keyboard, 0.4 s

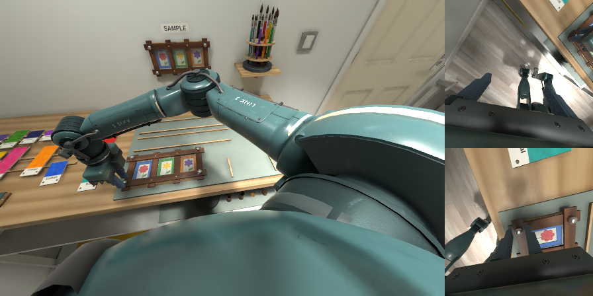R -330 433 248, 0 100 0, -17 0 99, 26. L -387 219 -9, 0 100 0, 77 0 64, 110. Base. Head -40 48. Camera 1348, 0 74 67, 100 0 0

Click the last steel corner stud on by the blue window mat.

R> d11 r54 s3 z24
